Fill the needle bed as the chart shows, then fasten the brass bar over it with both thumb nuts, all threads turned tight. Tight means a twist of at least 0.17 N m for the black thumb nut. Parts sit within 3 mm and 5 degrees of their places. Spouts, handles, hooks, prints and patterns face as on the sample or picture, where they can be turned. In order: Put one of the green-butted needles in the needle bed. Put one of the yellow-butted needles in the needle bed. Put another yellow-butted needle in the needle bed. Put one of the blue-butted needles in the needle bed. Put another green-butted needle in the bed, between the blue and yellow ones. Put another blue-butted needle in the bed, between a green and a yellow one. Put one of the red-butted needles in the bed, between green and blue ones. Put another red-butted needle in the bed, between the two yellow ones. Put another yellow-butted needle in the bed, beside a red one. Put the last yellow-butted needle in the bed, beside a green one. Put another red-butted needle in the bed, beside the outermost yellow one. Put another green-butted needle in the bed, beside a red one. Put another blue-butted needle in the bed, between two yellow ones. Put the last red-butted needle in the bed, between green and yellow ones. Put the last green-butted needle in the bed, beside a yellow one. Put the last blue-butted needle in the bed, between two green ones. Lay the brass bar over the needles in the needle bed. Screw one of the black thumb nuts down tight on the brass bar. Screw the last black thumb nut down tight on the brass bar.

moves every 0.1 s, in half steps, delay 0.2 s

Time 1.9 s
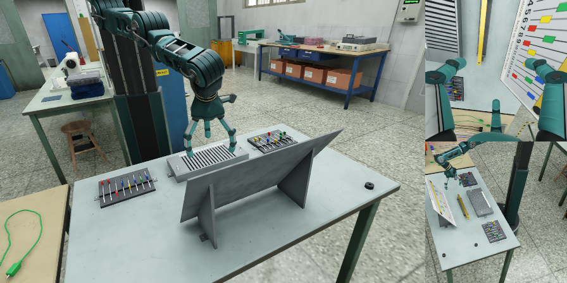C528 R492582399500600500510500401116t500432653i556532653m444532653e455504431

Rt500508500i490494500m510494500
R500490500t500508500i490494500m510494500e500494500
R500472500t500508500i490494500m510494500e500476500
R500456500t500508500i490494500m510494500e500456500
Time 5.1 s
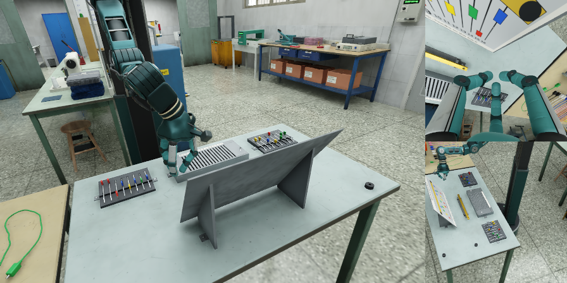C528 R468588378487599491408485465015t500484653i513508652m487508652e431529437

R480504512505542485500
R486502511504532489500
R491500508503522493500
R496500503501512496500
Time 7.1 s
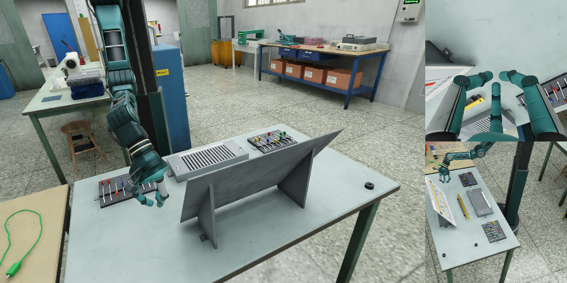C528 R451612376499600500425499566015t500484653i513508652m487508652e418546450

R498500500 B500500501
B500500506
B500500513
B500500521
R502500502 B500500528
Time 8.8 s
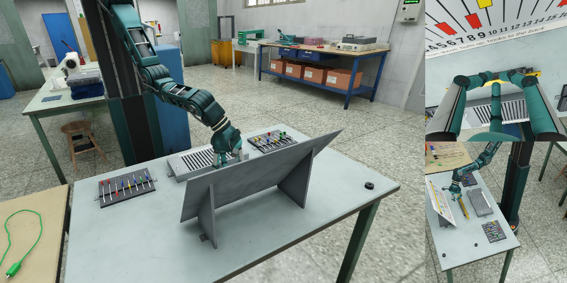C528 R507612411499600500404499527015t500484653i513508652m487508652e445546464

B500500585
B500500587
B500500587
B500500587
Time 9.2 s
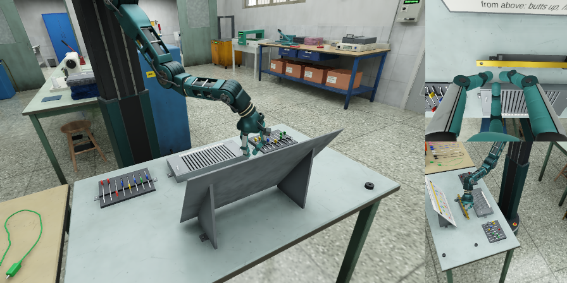C528 R530612440499600499400499503015t500484653i513508652m487508652e457546477

B500500587
B500500586
B500500584
B500500582
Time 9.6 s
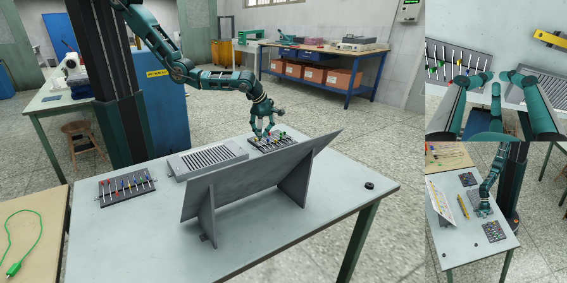C528 R545612475500600499403499478015t500484653i513508652m487508652e466546492

B500500580
B500500576
B500500572
B500500567
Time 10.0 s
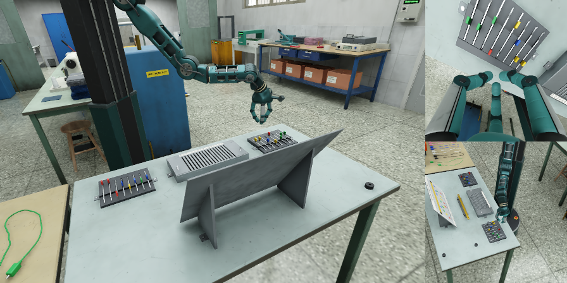C528 R551612512500600499411499455015t500484653i513508652m487508652e470546509

B500500563
R500498498 B500500558
B500500552
R500500498 B500500546
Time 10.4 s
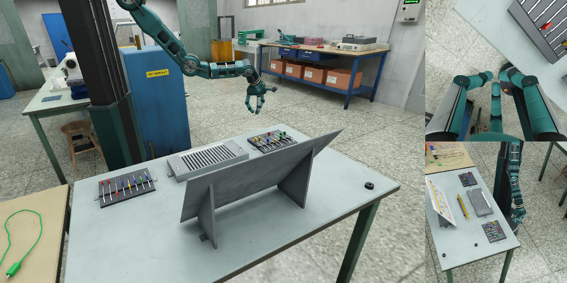C528 R549612542500600499422499438015t500484653i513508652m487508652e471546523

B500500540
B500500533
B500500527
R502500498 B500500521
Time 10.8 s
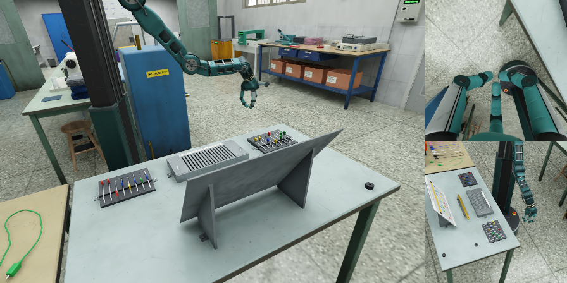C528 R545612563500600499431499427015t500484653i513508652m487508652e469546533

B500500514
hold
B503500496
B509500482
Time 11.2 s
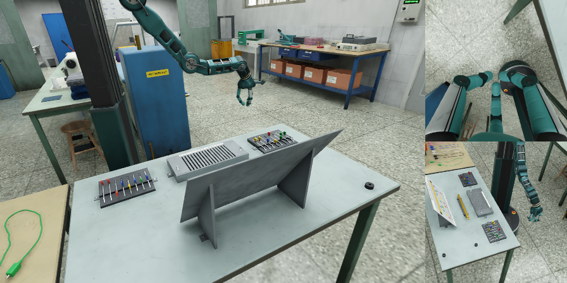C528 R541612572500600499436499423015t500484653i513508652m487508652e468546537

R502500498 B517499465
R506502497 B524499449
R507504495 B529498438
R506504497502502502500 B533498432
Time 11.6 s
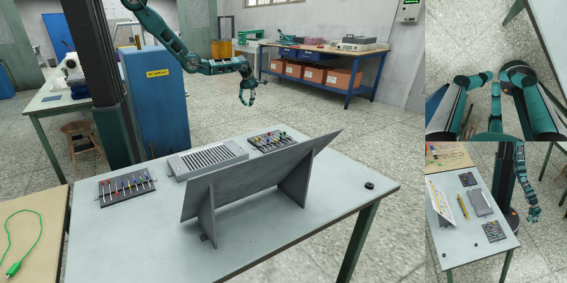C528 R546612566501600499433500426015t500484653i513508652m487508652e472546534

B535498429
B534498431
R498498498 B531498435
B526498444
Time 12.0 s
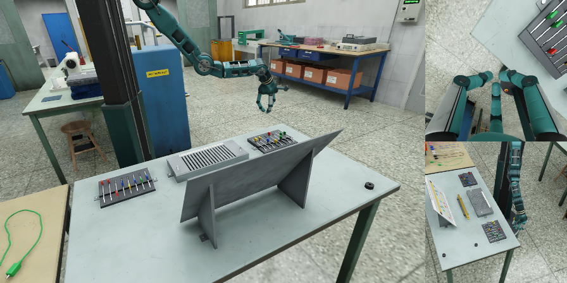C528 R567613536500600500419500441015t500484653i513508652m487508652e488546521

R498498500 B520499458
B513499474
R497496505
R495498507498498500500
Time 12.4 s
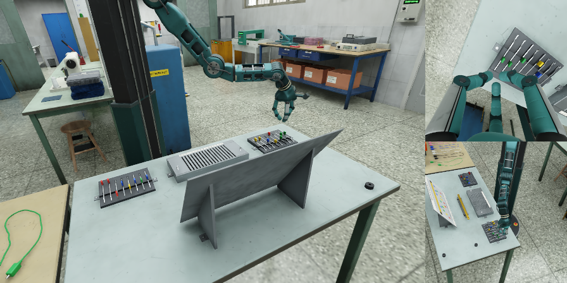C528 R579613508500600500410500456015t500484653i513508652m487508652e498546506

hold
R498498502
hold
hold
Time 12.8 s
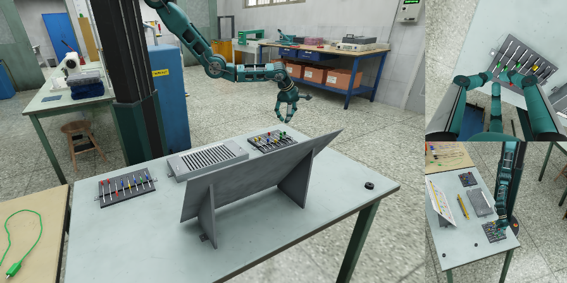C528 R580612507499600500410499456015t500484653i513508652m487508652e500546505

hold
hold
hold
hold
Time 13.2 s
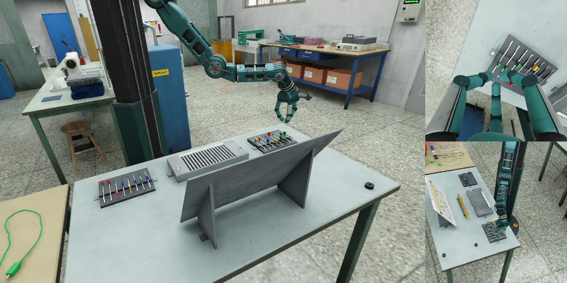C528 R580612506499600500410499456015t500484653i513508652m487508652e500546505

hold
hold
R499510496
R497522493500502500500
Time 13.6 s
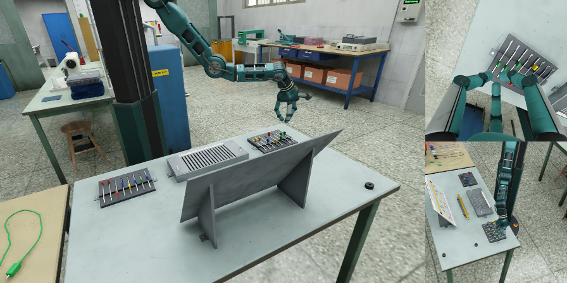C528 R580612506499600499410499456015t500484653i513508652m487508652e500546505

R494540489
R496554489500502498500
R497556493
R499546496
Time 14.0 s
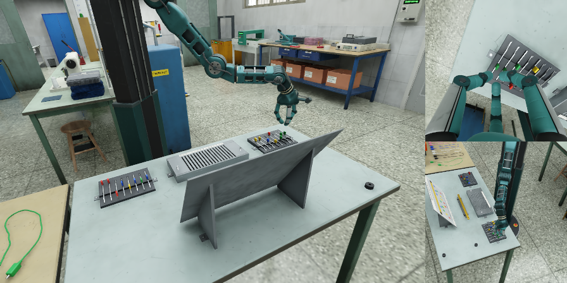C528 R580617505499600500410499457015t500484653i513508652m487508652e500545505

R502530500
R500516500
R500506500
hold
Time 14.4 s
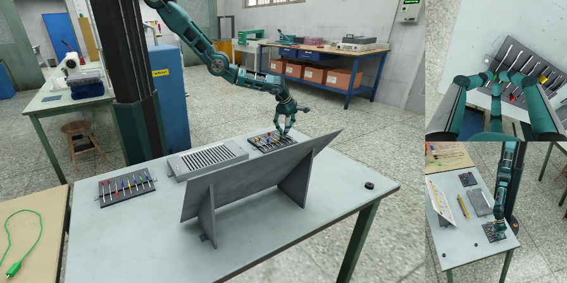C528 R579627504500600500409500458015t500484653i513508652m487508652e503543504

hold
Rt500504500i499499501m501499501
R502500500t500506500i497498501m503498501
Rt500506499i496498500m504498500
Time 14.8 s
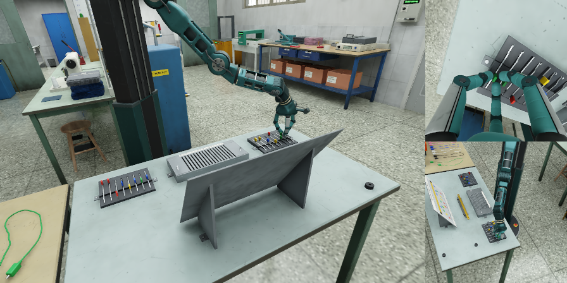C528 R579627504500600499409500458015t500484653i513508652m487508652e504542504

Rt500506500i495497500m505497500
Rt500502499i498499499m502499499
Rt500505498i494497497m506497497
Rt500507495i490495494m510494494
hold
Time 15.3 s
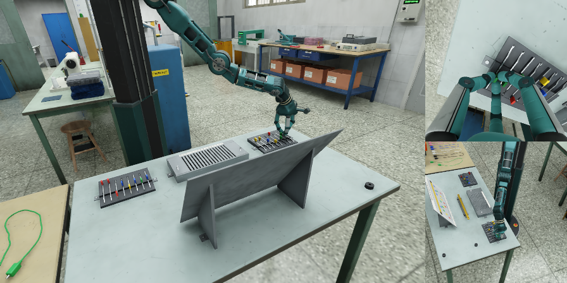C528 R580627504500600499409500458008t500490654i511506654m489506654e504542504

R500494498t500507496m509495495
R500484498i492495496
R500468500
R498454500
